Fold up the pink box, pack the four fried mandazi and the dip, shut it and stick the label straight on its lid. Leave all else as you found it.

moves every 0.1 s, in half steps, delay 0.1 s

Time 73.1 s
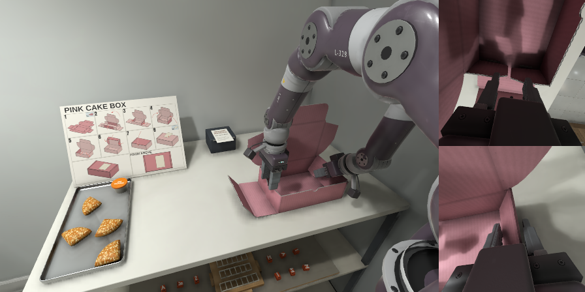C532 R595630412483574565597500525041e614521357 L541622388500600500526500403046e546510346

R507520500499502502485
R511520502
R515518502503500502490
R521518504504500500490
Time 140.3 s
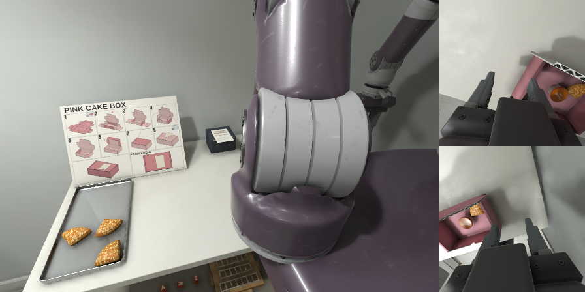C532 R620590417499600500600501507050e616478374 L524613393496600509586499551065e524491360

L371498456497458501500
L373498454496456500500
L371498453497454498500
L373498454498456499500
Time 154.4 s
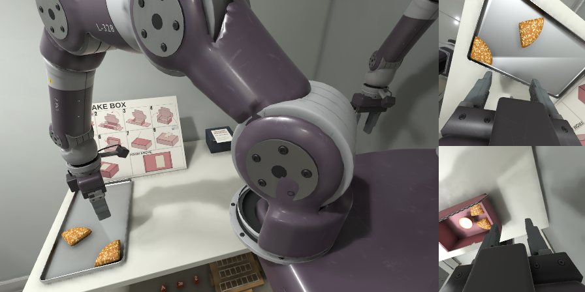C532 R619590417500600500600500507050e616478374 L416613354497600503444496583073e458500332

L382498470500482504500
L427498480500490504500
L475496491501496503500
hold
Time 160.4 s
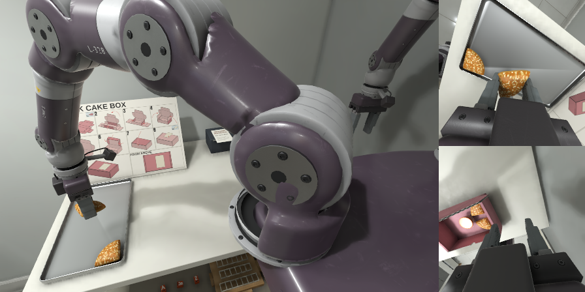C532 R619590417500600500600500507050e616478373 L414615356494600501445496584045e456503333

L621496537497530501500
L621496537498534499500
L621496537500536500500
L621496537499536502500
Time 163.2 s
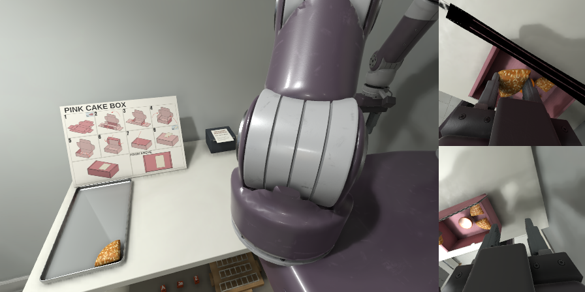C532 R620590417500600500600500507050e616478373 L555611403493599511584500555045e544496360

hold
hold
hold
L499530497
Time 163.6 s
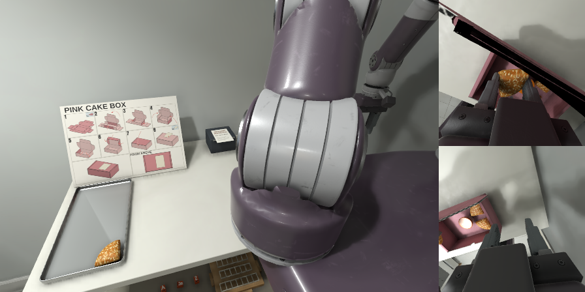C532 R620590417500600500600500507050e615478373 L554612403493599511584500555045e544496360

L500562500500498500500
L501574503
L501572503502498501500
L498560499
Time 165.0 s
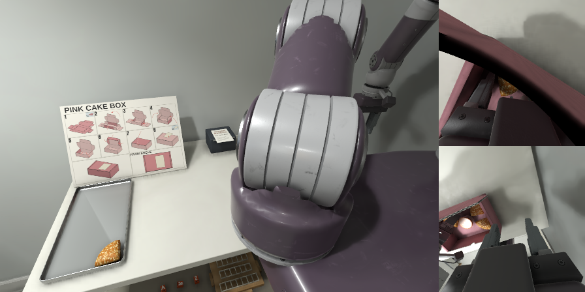C532 R620590417500600500600500507050e616478373 L554636404492599511583500556064e546518366

L498426496
L499404497
Re499504502 L493398493499502502500e491412485
L458426476496506502500
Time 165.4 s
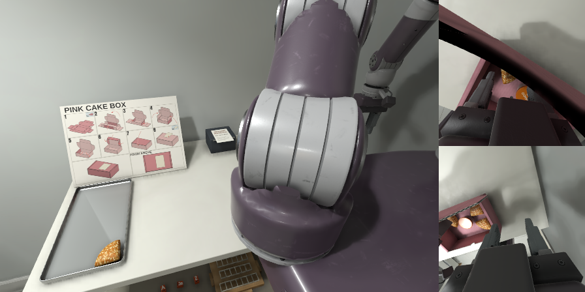C532 R620590417500600500600500507050e616478373 L554620403492599512583499556064e545506363

L420464461494510501503
L397486449494514501500
L386494444493514503500
L382498439493510503500
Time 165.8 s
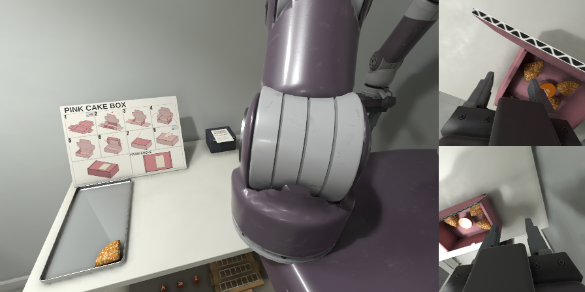C532 R620590417500600500600500507050e615478373 L537613395493599509587502549067e536493360

L383500437493508503500
L387500440493506503500
L386498441494502501503
L386498441493500500500
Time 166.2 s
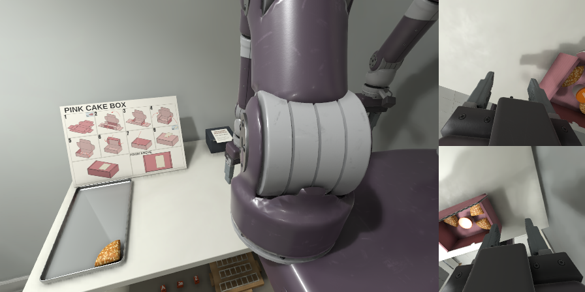C532 R620590417500600500600500507050e616478373 L512613383492600506590504544067e519489358

L386500441493500500504
L385500443496498500500
L383498442496496500500
L386496441496496500500
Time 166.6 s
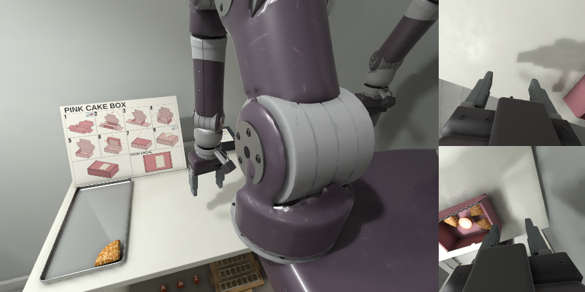C532 R620590417500600500600500507050e616478373 L487613370494600502589504544071e499487355

L385496443496498500503
L385498446496498500500
L385498443497500498500
L386496444498502499500
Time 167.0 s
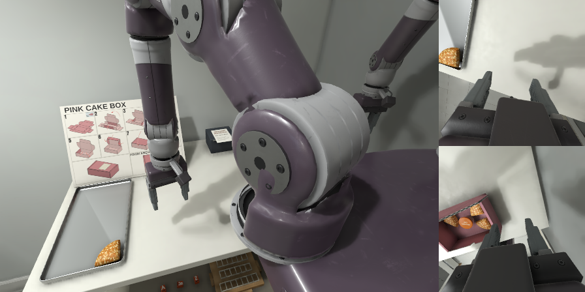C532 R620590417500600500600500507050e616478373 L462613358496600500589503546074e476487348

L385496446499504497503
L383496445499508497500
L386496444501510498500
L386498444500512500500
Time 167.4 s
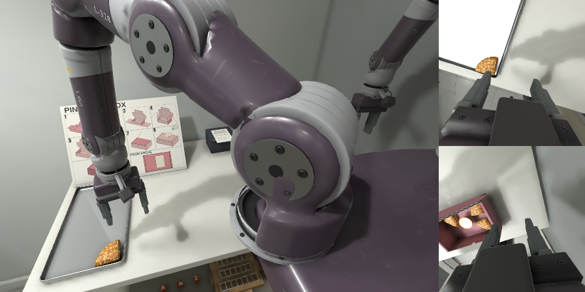C532 R619589417500600500600500507050e616478373 L437613346499600500591501541077e460489335

L394498447500514500500
L434498465
L478498486
L497496498
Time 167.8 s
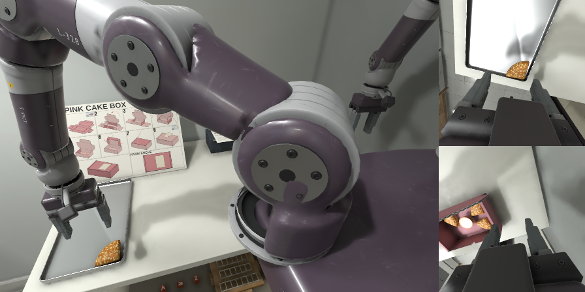C532 R619589417500600500600500507050e616478373 L419613337501600500594499535077e451494324

hold
L506502499500500500460
L520532491500500500460
L535562487500500500460
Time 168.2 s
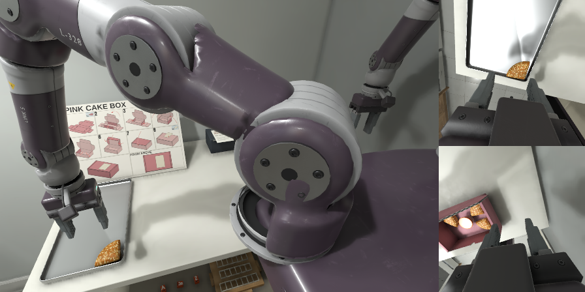C532 R619590417500600500600500507050e616478373 L420614337500600500594500535048e451495324

L536570488500500500473
L527560491
L518552495
L507540497
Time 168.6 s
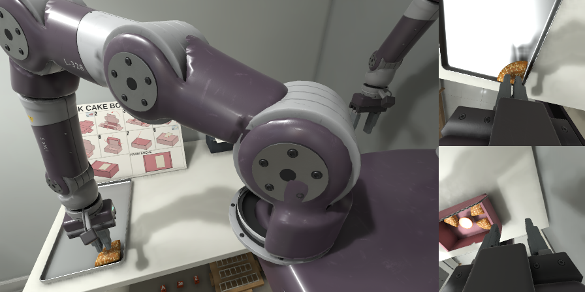C532 R619589417500600500600500507050e616478373 L426629335501600500594500535008e448504326

L494522498
L482504503
L481498504
L480498506
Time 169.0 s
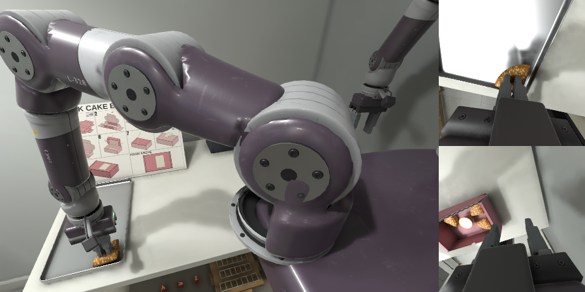C532 R619590417500600500600500507050e616478373 L424633336500600500594500535008e447510326

L478498505
L481494504499502502507
L490470501
L501440498502500501540
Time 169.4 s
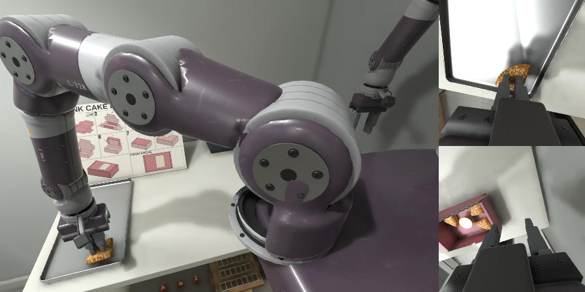C532 R619590417500600500600500507050e616478373 L420632337500600499594500534015e446511326

L505418496502498501540
L500412496500500500531
L499440497
hold
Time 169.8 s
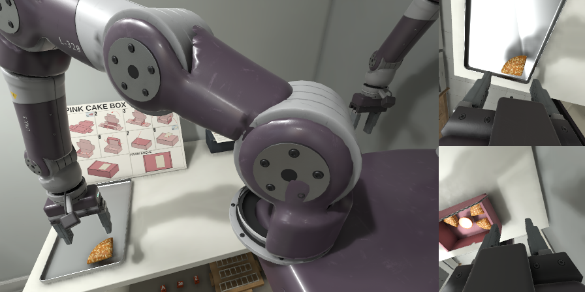C532 R619589417500600500600500507050e616478373 L419615337499600500594501534075e450497324

hold
hold
L504538498
L508576498500500500497
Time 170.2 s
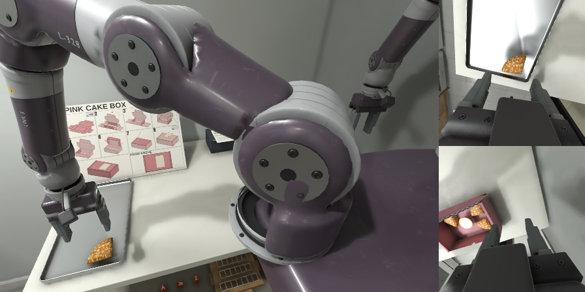C532 R619590417500600500600500507050e616478373 L419616337500600500594500534075e451496324

L508580498
L504564498500500500497
L503556499
L503548499502500501497
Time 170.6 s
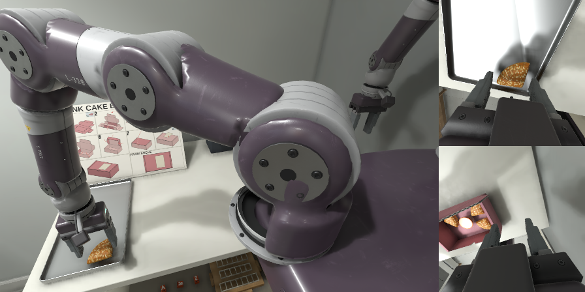C532 R619589417500600500600500507050e616478373 L420633337501600499594499534070e447509326

L504526498
L502506497501500503497
hold
L503496499500500500497
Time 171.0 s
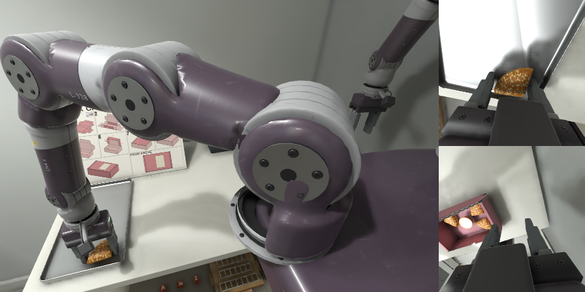C532 R619589417500600500600500507050e616478373 L420638336500600500594500534064e445516326

hold
L500498500500500500497
L501498498
L501498498500500500497
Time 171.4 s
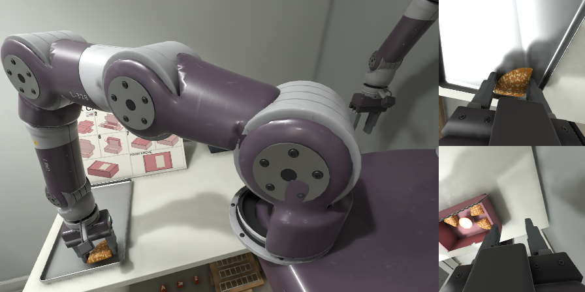C532 R619590417500600500600500507050e616478373 L420638337500600500594500534058e445516326

hold
L503498499500500500497
hold
L501498498500500500497
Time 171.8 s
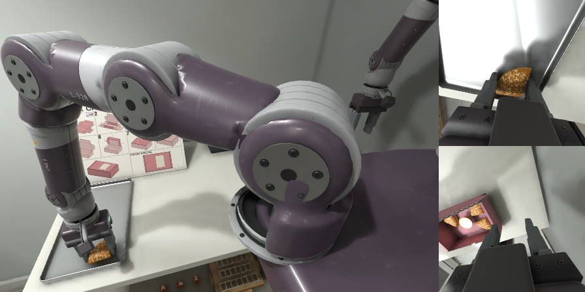C532 R619590417500600500600500507050e616478373 L420638337500600500594500534052e445516326

hold
L501498498502500501497
hold
L504496498500500500497
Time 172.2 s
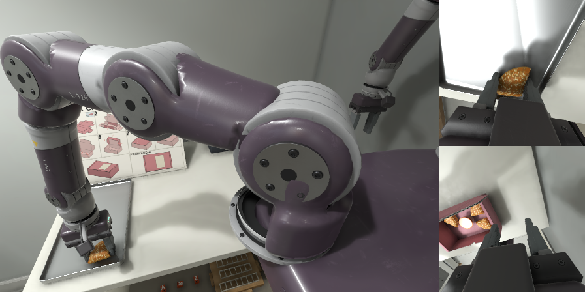C532 R619590417500600500600500507050e616478373 L420638337500600500594500534047e445516326

hold
L503492499
L501462498
L501426498
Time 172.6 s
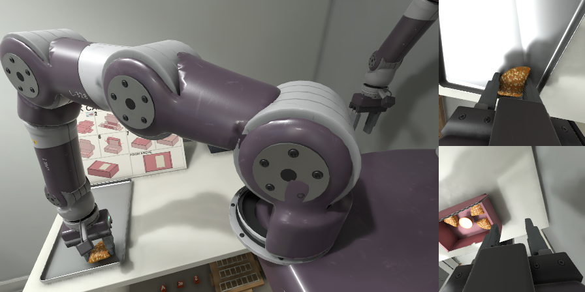C532 R619590417500600500600500507050e616478373 L420637337500600500594500534044e445515326

L503398499
L503392499
L504432498
hold
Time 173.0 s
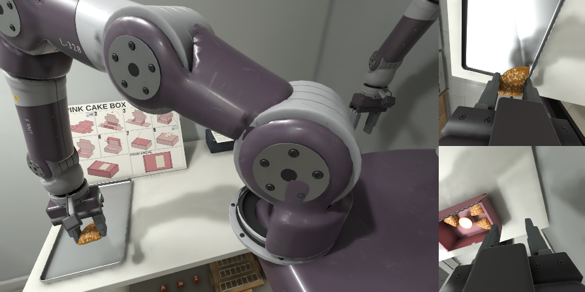C532 R619590417500600500600500507050e616478373 L420616337499600500594500534044e450498325

hold
hold
hold
hold
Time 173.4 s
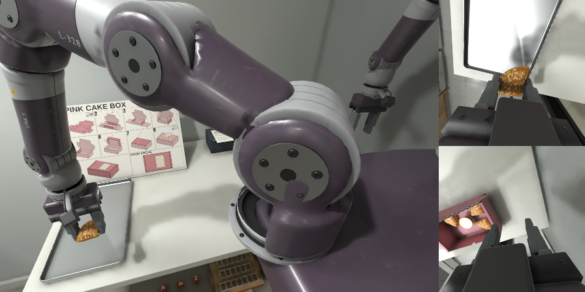C532 R619590417500600500600500507050e616478373 L420616337500600500594500534044e451496324

L558494518500494500500
L611494538500488500500
L630494545500490500500
L630494545500492500500
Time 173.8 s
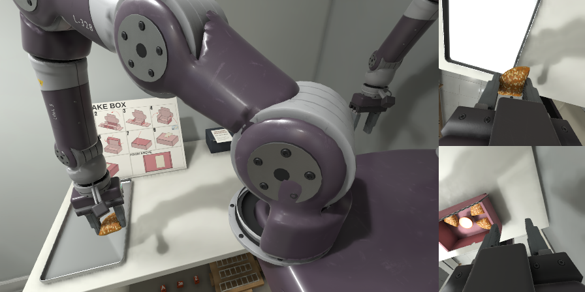C532 R619589417500600500600500507050e616478373 L435615342500600500592500539044e455492329

L629496544
L628496541
L628496541501504498500
L627496543500508500500
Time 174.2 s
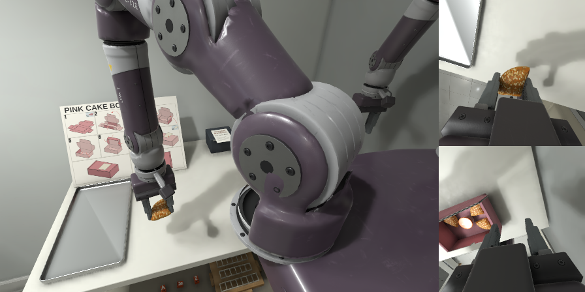C532 R619590417500600500600500507050e616478373 L463614352500600500591500541044e468488343

Re500502500 L626494545500510500500e595494570
L625492546501512498500
L626494545501516498500
L627496543501516498500
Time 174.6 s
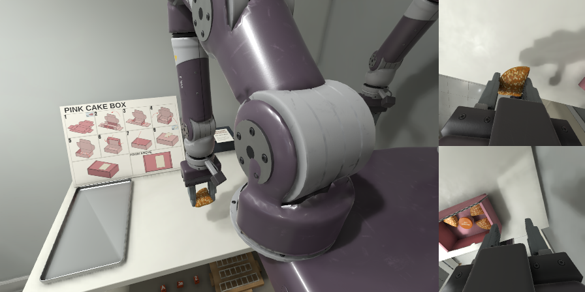C532 R620590417500600500600500507050e615478373 L491614362499600500594501534044e489486358

L625496542501514498500
L627496543501514498500
L626496545501512498500
L626494547501508498500
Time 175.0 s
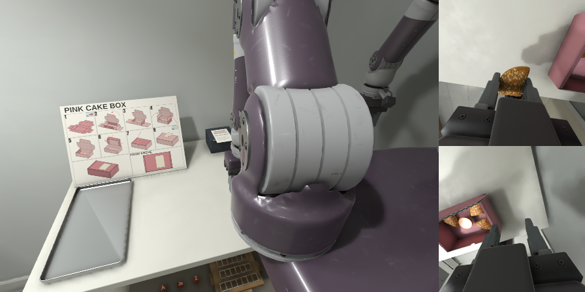C532 R620590417500600500600500507050e615478373 L519613371499600500597501524044e516486365

L627492550
L626490552
L626494547501496498500
L620496539499494497500
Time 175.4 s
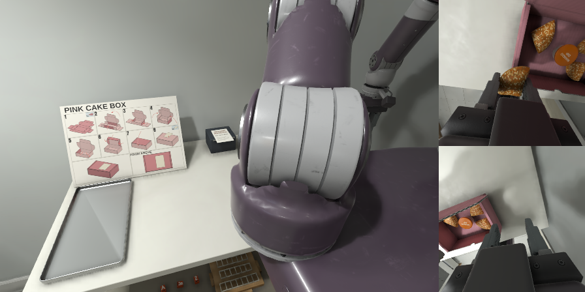C532 R620590417500600500600500507050e615478373 L547612382499600500598501522044e538487364

L575496524
hold
hold
hold
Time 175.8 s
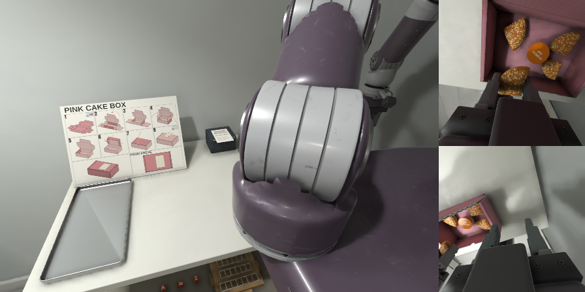C532 R620590417500600500600500507050e615478373 L560612386499600499597501524044e548490362

hold
L501498498
hold
L499522497
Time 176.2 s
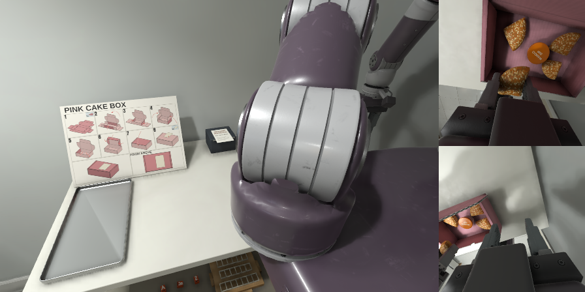C532 R620590417500600500600500507050e615478373 L560612386500600499597500524044e548490362

L498554496
L496570495
L496572495503502499500
L497562493
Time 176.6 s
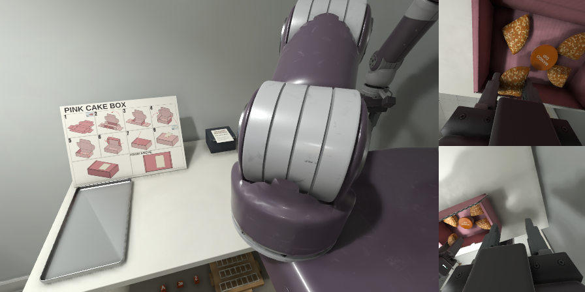C532 R620590417500600500600500507050e615478373 L559624386500600499597501524044e550498365

L499548494
L499536497
L499532497501500498520
L498522499
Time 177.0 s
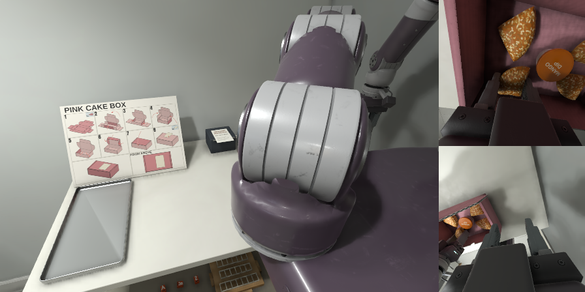C532 R620590417500600500600500507050e615478373 L559635385500600500597500523044e551509368

hold
hold
hold
L499498497
hold
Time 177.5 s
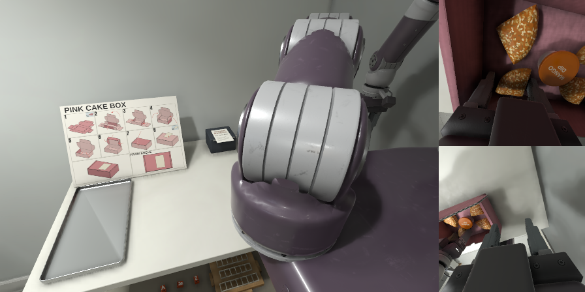C532 R620590417500600500600500507050e615478373 L559637386500600500597500523064e551512369

hold
R481492497503478499500 L499460497
R462486497503456499497 L498420496
R453482496503448499500 L496396495
R453482496503448499500 L489388498499504502495
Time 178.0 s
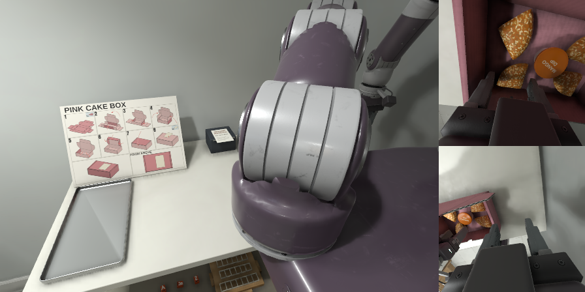C532 R616589417500600501597500523046e613477372 L559629386500600501597499523064e550504367

R454484497504448500500 L457406508500526500500
R453484499504448500500 L418426517502552501495
R452484500503448499500 L396438522502564501500
R456486498503452499500 L390440524502566501495
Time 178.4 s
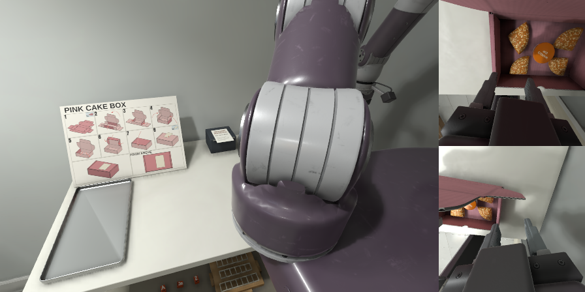C532 R606585417500600504580498559047e608475370 L550609388501600502600499503054e541486362

R473490497503472499500 L392440524502566504500
L393440522504568505496
L393440522504568505500
R502498497500500500500 L399444521503564507500
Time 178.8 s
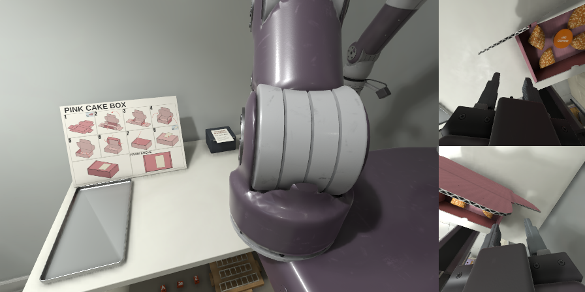C532 R600583417500600505564496576047e605474368 L527596394501600504589501454045e524476359

L436466511501538506500
L477488502501512503500
L496496500
hold
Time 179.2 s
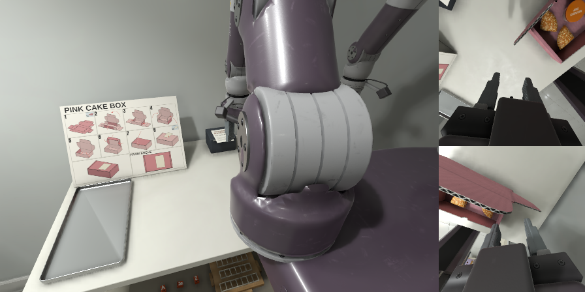C532 R600583417500600505564496577047e605474368 L513588397500600505571503430045e515472355

hold
B494494499
B483485498
L506496494 B471475496
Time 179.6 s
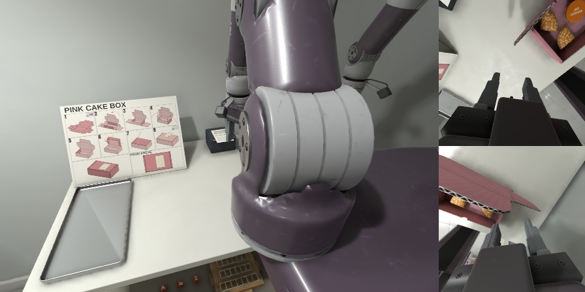C532 R601583417500600505564496576047e607473368 L513588397500600505571503430045e516472355

B463468495
B459464494
B460465494
B465469495
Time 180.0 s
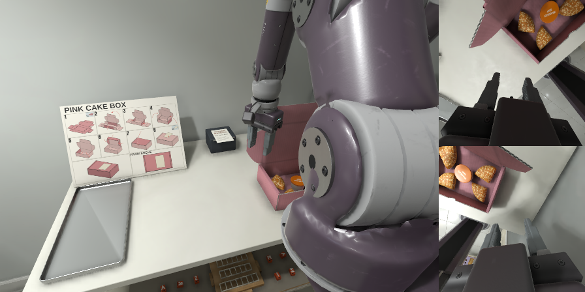C532 R620583404499600505566496575047e624473355 L533588385500600505570504429045e534471344

B474476496
B484486498
hold
hold
